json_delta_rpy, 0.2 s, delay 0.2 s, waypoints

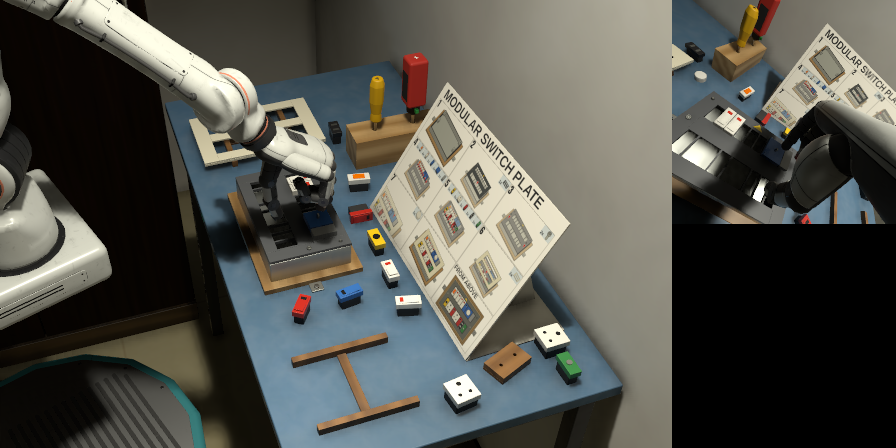R 503 -243 120, -6 -1 -100, 95 -31 -6, 39, tips 21 25 177, 21 108 178, 9 62 105, -14 57 94, -30 55 84. Base. Camera -160 -1231 1155, 45 59 -67, 79 -61 -1

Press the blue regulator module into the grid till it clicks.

{"arm": {"position": {"x": -7.2, "y": 0.3, "z": -11.5}, "rotation": {"roll": 9.0, "pitch": -2.5, "yaw": -1.1}, "thumb": {"thumb_x": 0.0, "thumb_y": -0.3, "thumb_z": 0.0}, "middle": {"middle_x": 0.0, "middle_y": 0.0, "middle_z": -0.4}, "ring": {"ring_x": -0.1, "ring_y": 0.1, "ring_z": 0.2}, "little": {"little_x": -0.1, "little_y": 0.2, "little_z": -1.0}}}
